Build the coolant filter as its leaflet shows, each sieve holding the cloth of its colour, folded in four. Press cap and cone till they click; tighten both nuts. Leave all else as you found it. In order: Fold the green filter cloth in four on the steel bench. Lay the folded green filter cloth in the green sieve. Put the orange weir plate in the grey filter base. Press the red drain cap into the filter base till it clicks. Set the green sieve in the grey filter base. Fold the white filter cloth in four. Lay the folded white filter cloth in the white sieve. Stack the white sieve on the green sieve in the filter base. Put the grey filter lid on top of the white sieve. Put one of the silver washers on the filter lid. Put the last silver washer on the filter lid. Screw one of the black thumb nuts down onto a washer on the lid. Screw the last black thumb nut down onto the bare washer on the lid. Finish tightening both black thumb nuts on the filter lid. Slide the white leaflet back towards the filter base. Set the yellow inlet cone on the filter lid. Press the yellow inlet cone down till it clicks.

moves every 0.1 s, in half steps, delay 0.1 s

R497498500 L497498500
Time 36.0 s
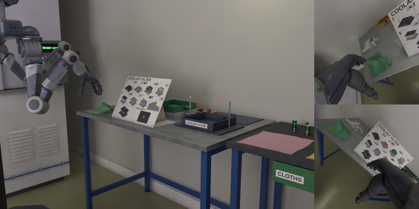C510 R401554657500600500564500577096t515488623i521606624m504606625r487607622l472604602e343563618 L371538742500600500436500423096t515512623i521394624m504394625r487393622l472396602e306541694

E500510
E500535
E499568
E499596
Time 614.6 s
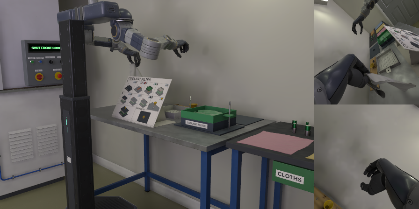C510 R533499723538571560538429560025t515526624i521567625m504567625r487567622l473569609e486493601 L456519785536593497424531557000t515463623i517449625m503453625r487453622l473451610e343470805

B473535500
B479527500
B488516500
B493506500
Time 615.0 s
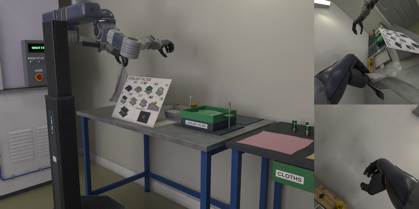C510 R513499727538571559538429560025t515526624i521567625m504567625r487567622l473569609e467493605 L436519789536593497424531557000t515463623i517449625m503453625r487453622l473451610e324470809

L505500497 B487505500
B473510500
B462514500
B458516500
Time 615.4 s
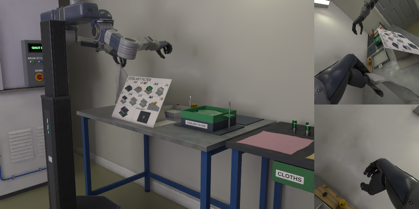C510 R508501725537571559539430560025t515526624i521567625m504567625r487567622l473569609e454492601 L430520787534594497423530557000t515463623i517449625m503453625r487453622l473451610e312469805

B463515500
B476510500
B490504500
B494505500
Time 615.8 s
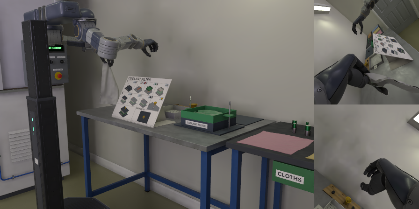C510 R487497717539570560537428559025t515526624i521567625m504567625r487567622l473569609e444493597 L410518780537593498424531557000t515463623i517449625m503453625r487453622l473451610e301469801

B486510499
B474518499
B464524500
B457530500
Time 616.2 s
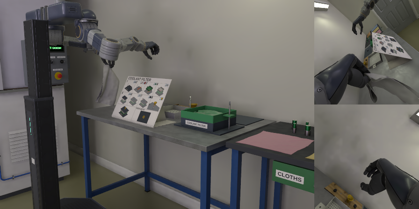C510 R488502719537572559539430560025t515526624i521567625m504567625r487567622l473569609e436492596 L411521781534594497423530557000t515463623i517449625m503453625r487453622l473451610e294469800

B451534500
B448536499
B448536499
B450535499
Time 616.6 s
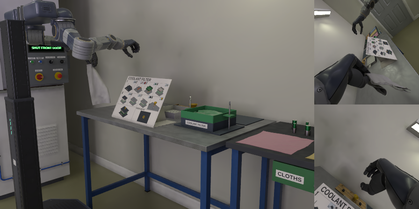C510 R457498713539570560538429559025t515526624i521567625m504567625r487567622l473569609e410493592 L380519776536593498424531557000t515463623i517449625m503453625r487453622l473451610e268469797

B453533499
B457530499
B462525500
B470520500
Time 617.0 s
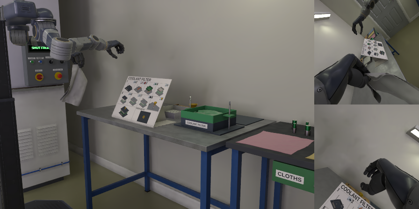C510 R433499710538571559538429559025t515526624i521567625m504567625r487567622l473569609e385493589 L356520773536593497424531557000t515463623i517449625m503453625r487453622l473451610e244470794

B480514500
B490507500
hold
hold
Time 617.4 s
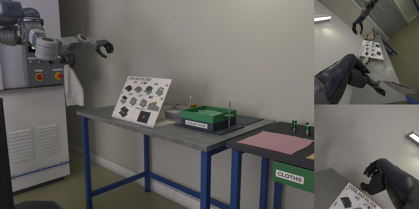C510 R420499708539570559538429559025t515526624i521567625m504567625r487567622l473569609e373493587 L344519771536593497424531557000t515463623i517449625m503453625r487453622l473451610e232469792

hold
hold
hold
hold
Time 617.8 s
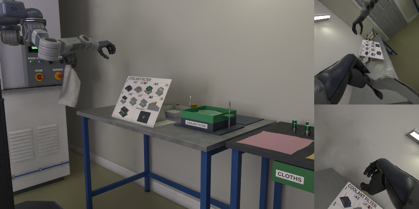C510 R423500709538571559538429559025t515526624i521567625m504567625r487567622l473569609e374492587 L346520771535594497424530557000t515463623i517449625m503453625r487453622l473451610e232469792

hold
hold
hold
hold
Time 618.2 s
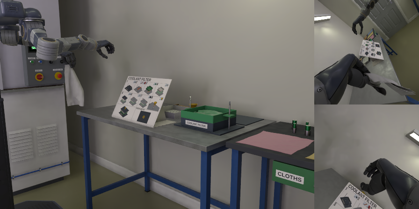C510 R422499709538571559538429559025t515526624i521567625m504567625r487567622l473569609e374493587 L345519771536593497424531557000t515463623i517449625m503453625r487453622l473451610e232470792

hold
hold
hold
hold
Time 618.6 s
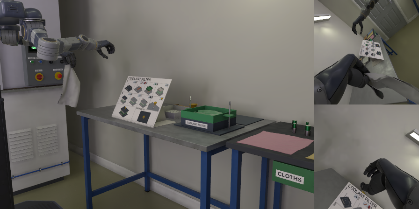C510 R422499708538571559538429559025t515526624i521567625m504567625r487567622l473569609e374492587 L345519771536593497424531557000t515463623i517449625m503453625r487453622l473451610e232469792

hold
hold
hold
hold
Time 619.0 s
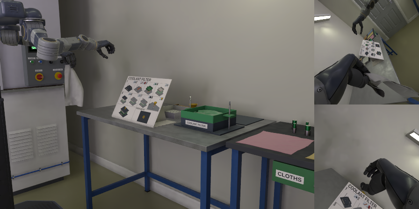C510 R422499709538571559538429559025t515526624i521567625m504567625r487567622l473569609e374492587 L345520771536593497424531557000t515463623i517449625m503453625r487453622l473451610e232469792

hold
hold
hold
hold
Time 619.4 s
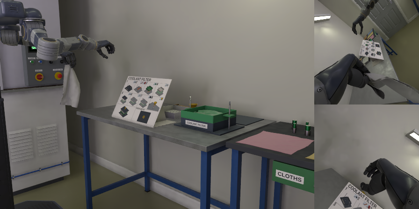C510 R422499709538571559538429559025t515526624i521567625m504567625r487567622l473569609e374492587 L345520771536593497424531557000t515463623i517449625m503453625r487453622l473451610e232469792

hold
hold
hold
hold
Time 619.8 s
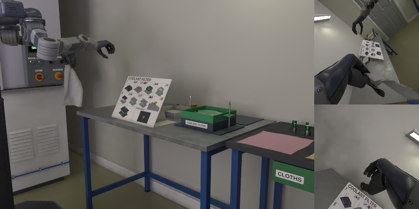C510 R422499709538571559538429559025t515526624i521567625m504567625r487567622l473569609e374493587 L345520771536593497424531557000t515463623i517449625m503453625r487453622l473451610e232469792

hold
hold
hold
hold
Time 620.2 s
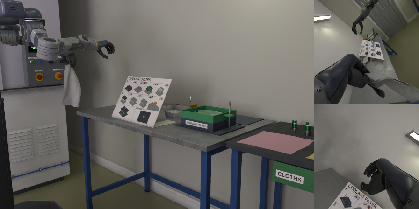C510 R422499709538571559538429559025t515526624i521567625m504567625r487567622l473569609e374492587 L345520771536593497424531557000t515463623i517449625m503453625r487453622l473451610e232469792

hold
hold
hold
hold
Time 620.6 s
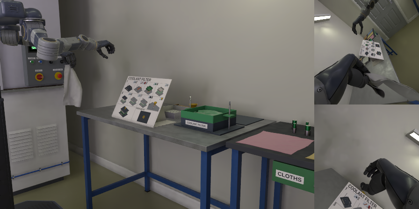C510 R422499709538571559538429559025t515526624i521567625m504567625r487567622l473569609e374492587 L345520771536593497424531557000t515463623i517449625m503453625r487453622l473451610e232469792

hold
hold
hold
hold
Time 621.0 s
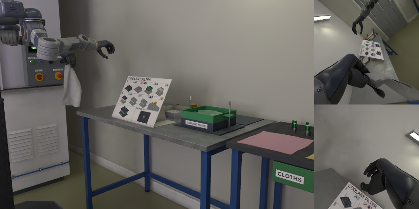C510 R422499709538571559538429559025t515526624i521567625m504567625r487567622l473569609e374492587 L345520771536593497424531557000t515463623i517449625m503453625r487453622l473451610e232469792

hold
hold
hold
hold
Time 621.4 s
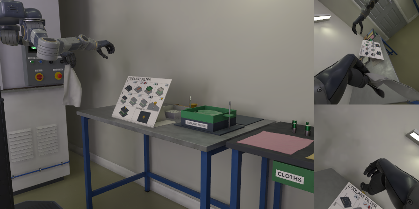C510 R422499709538571559538429559025t515526624i521567625m504567625r487567622l473569609e374492587 L345520771536593497424531557000t515463623i517449625m503453625r487453622l473451610e232469792

hold
hold
hold
hold
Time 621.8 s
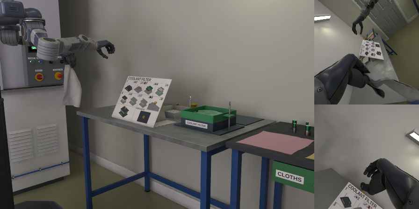C510 R422499709538571559538429559025t515526624i521567625m504567625r487567622l473569609e374492587 L345520771536593497424531557000t515463623i517449625m503453625r487453622l473451610e232469792

hold
hold
hold
hold
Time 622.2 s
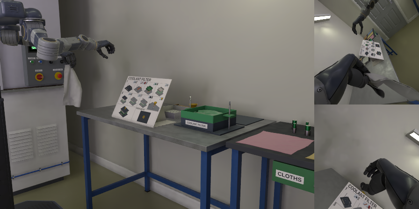C510 R422499709538571559538429559025t515526624i521567625m504567625r487567622l473569609e374492587 L345520771536593497424531557000t515463623i517449625m503453625r487453622l473451610e232469792

hold
hold
hold
hold
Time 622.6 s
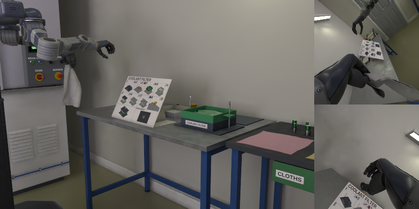C510 R422499709538571559538429559025t515526624i521567625m504567625r487567622l473569609e374492587 L345520771536593497424531557000t515463623i517449625m503453625r487453622l473451610e232469792

hold
hold
hold
hold
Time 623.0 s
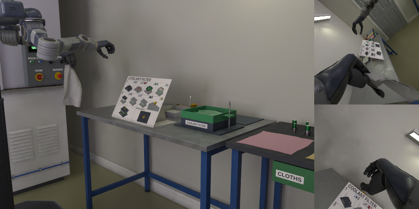C510 R422499709538571559538429559025t515526624i521567625m504567625r487567622l473569609e374492587 L345520771536593497424531557000t515463623i517449625m503453625r487453622l473451610e232469792

hold
hold
hold
hold
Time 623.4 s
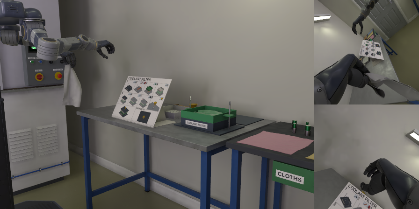C510 R422499709538571559538429559025t515526624i521567625m504567625r487567622l473569609e374492587 L345520771536593497424531557000t515463623i517449625m503453625r487453622l473451610e232469792

hold
L522484485492496494500
L548468472484492485500
L559462467480488484500
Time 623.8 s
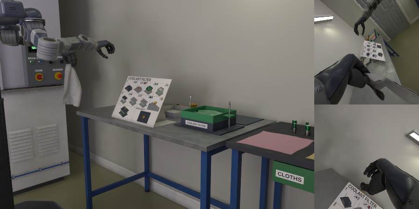C510 R422499709538571559538429559025t515526624i521567625m504567625r487567622l473569609e374492587 L349517769539592494424536554000t515463623i517449625m503453625r487453622l473451610e233470793

L555464469480488484500
L551464471480488487500
L548466472480486487500t503477491i502518493m502508496
L545468475479486488500t502481493i503516494m502506497
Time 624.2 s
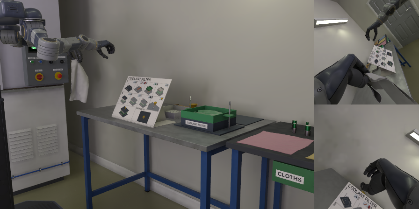C510 R422499709538571559538429559025t515526624i521567625m504567625r487567622l473569609e374493587 L362509762549586484424551540000t515463623i517449625m503453625r487453622l473451610e241472795

L543470478480486490500t503477490i501518492m502508496
L542472479482484491500t501481493i500515494m502505497
L539474480481484492500
L536476483479484494500
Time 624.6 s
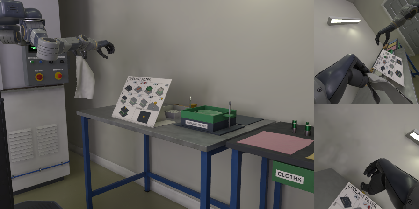C510 R422499709538571559538429559025t515526624i521567625m504567625r487567622l473569609e374493587 L372503757557579478424561523000t517464624i520450625m504454625r487453622l473451610e249470797

L535480484481484495500
L534482486480484497500
L533486488481482498500
L530488488483482499500
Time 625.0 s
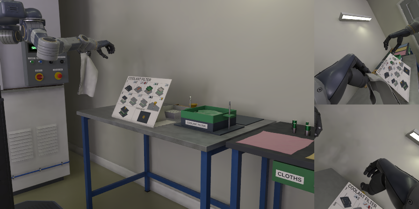C510 R422499708538571559538429559025t515526624i521567625m504567625r487567622l473569609e374493587 L381498754562573473424565504000t517464624i520450625m505454625r487453622l473451610e258463799

L527492488482482501500e552450492
L525496491483480502500e551452490
L522498492485480503500e547466489
L519502492485482503500e544478489
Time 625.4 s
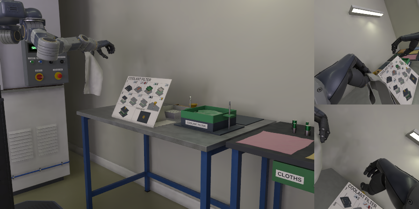C510 R422499708538571559538429559025t515526624i521567625m504567625r487567622l473569609e373493587 L388497752566570473425563482000t517464624i520450625m505454625r487453622l473451610e271451797

L518504494486482504500e541478489
L517508495487480507500e541484489
L513512493488480509500e539488490
L509514492490480510500e537488488
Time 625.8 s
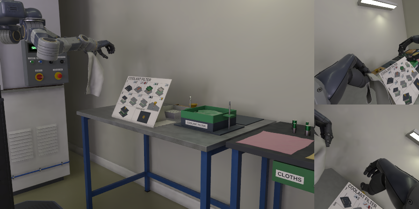C510 R422499708538571559538429559025t515526624i521567625m504567625r487567622l473569609e373492587 L392499751566571474425557466000t517464624i520450625m505454625r487453622l473451610e277448795

L506516492490478510500e540486485
L503518492490478510500e538492487
L501520493490480513500e533502490
L497524495492480514500
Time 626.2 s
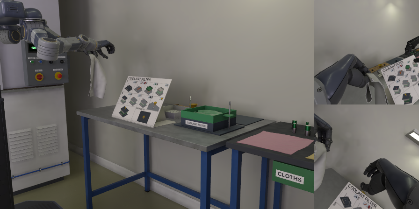C510 R422499708538571559538429559025t515526624i521567625m504567625r487567622l473569609e373492587 L394503749564574479428548450000t517464624i520450625m505454625r487453622l473451610e286446792

L495524493494480513500
L491524493496480515500
L486524492496480515500
L483526492498480516500e533490480
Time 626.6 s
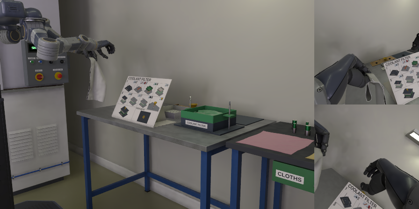C510 R422499708538571559538429559025t515526624i521567625m504567625r487567622l473569609e373492587 L393509748558580485432538437000t517464624i520450625m505454625r487453622l473451610e293445789

L481526492498482516500e533490478
L478524493499482517500t501478491i499516493m500506496
L473524492502480517500t501479492i499515494
L471524492504480518500t501478491i499516493
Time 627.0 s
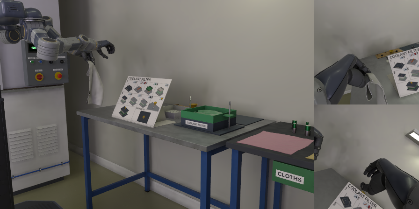C510 R422499708538571559538429559025t515526624i521567625m504567625r487567622l473569609e373492587 L388516747549587493439528426000t518464624i523451625m504454625r487453622l473451610e302444784

L468524492504482518500i497515493
L465520493505482519500t500474488i495516492m501505497e527494478
L461518492507482521500t501475489e528490474
L458514492508484519500t501478491i499515493m501504498
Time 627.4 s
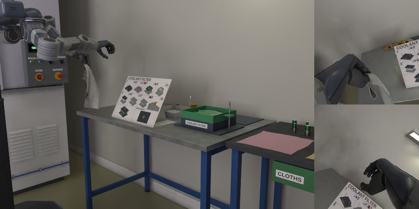C510 R422499708538571559538429559025t515526624i521567625m504567625r487567622l473569609e373493587 L381520745538593501445523420000t517464624i521450625m504456624r487453622l473451610e306443780

L457514494509484517500t501475489i497518492m501505498
L455510493511484519500i496517492
L452508493512484520500i496518492m501506497
L451504494514484521500t502470486i497520490m501506496e525496474
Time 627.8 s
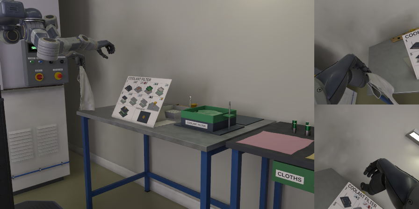C510 R422499708538571559538429559025t515526624i521567625m504567625r487567622l473569609e374493587 L371523744524596512452522415000t517463624i522450626m504456624r487453622l473451610e312443775

L454500494514486518500t502466483i496522489m501507496e523494475
L470498496509492512500t503463479i495524487m501509494
Lt503464480i496524487
Lt502468484i496522489m501507496
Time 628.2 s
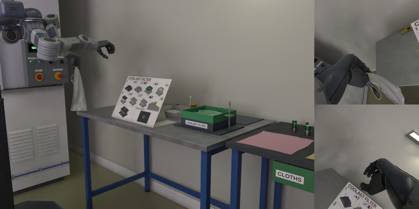C510 R422499708538571559538429559025t515526624i521567625m504567625r487567622l473569609e374493587 L363524744511597521456524413000t517463624i522450626m504456624r487453622l473451610e316443770

Lt501475489i497518492m501505497
Lt500482493i497515494m501503499
Lt500481493
Lm500504498
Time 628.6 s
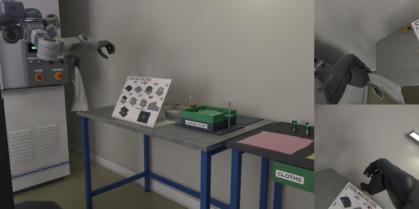C510 R422499708538571559538429559025t515526624i521567625m504567625r487567622l473569609e374493587 L364524744511597521456524413000t518464624i526453625m505456625r487453622l473451610e316443770

Li494511495
L496500502t500480492
hold
hold
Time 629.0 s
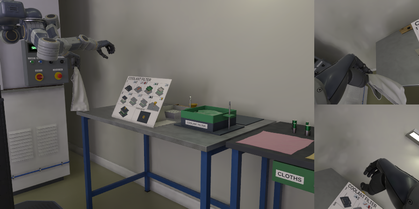C510 R422499708538571559538429559025t515526624i521567625m504567625r487567622l473569609e374493587 L363524744511597521456524413000t517464624i525453624m505456625r487453622l473451610e316443770

hold
hold
hold
hold
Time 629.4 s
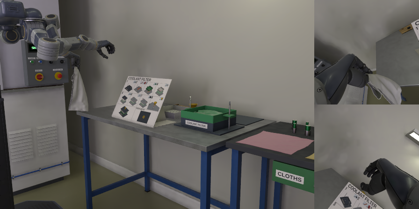C510 R422499708538571559538429559025t515526624i521567625m504567625r487567622l473569609e374493587 L363524744511597521456524413000t517464624i525453624m505456625r487453622l473451610e316443770

hold
hold
hold
hold
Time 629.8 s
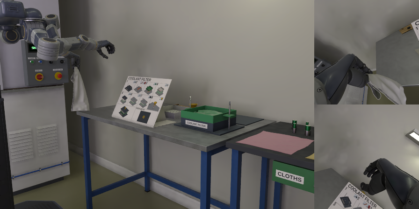C510 R422499708538571559538429559025t515526624i521567625m504567625r487567622l473569609e374493587 L363524744511597521456524413000t517464624i525453624m505456625r487453622l473451610e316443770

hold
hold
hold
hold
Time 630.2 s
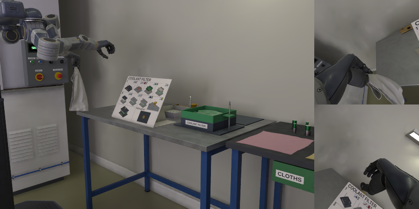C510 R422499708538571559538429559025t515526624i521567625m504567625r487567622l473569609e374493587 L363524744511597521456524413000t517464624i525453624m505456625r487453622l473451610e316443770

hold
hold
hold
hold
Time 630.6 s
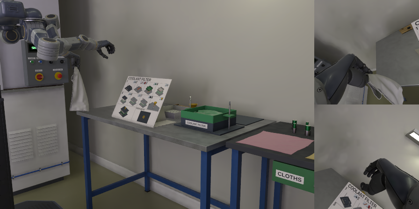C510 R422499708538571559538429559025t515526624i521567625m504567625r487567622l473569609e374493587 L363524744511597521456524413000t517464624i525453624m505456625r487453622l473451610e316443770

hold
hold
hold
hold
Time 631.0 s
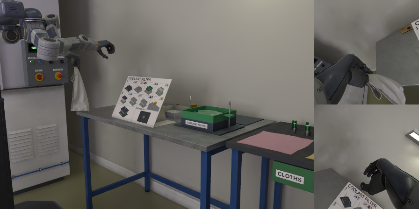C510 R422499708538571559538429559025t515526624i521567625m504567625r487567622l473569609e374493587 L363524744511597521456524413000t517464624i525453624m505456625r487453622l473451610e316443770

hold
hold
hold
hold
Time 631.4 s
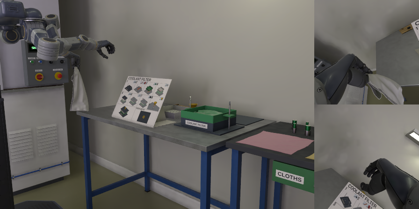C510 R422499708538571559538429559025t515526624i521567625m504567625r487567622l473569609e374493587 L363524744511597521456524413000t517464624i525453624m505456625r487453622l473451610e316443770

hold
hold
hold
hold
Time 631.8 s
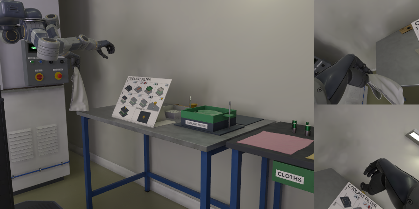C510 R422499708538571559538429559025t515526624i521567625m504567625r487567622l473569609e374493587 L363524744511597521456524413000t517464624i525453624m505456625r487453622l473451610e316443770

hold
hold
hold
hold
hold
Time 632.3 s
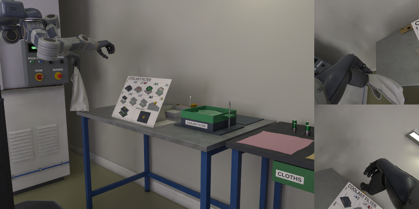C510 R422499708538571559538429559025t515526624i521567625m504567625r487567622l473569609e374493587 L363524744511597521456524413000t517464624i525453624m505456625r487453622l473451610e316443770

hold
hold
hold
hold
hold
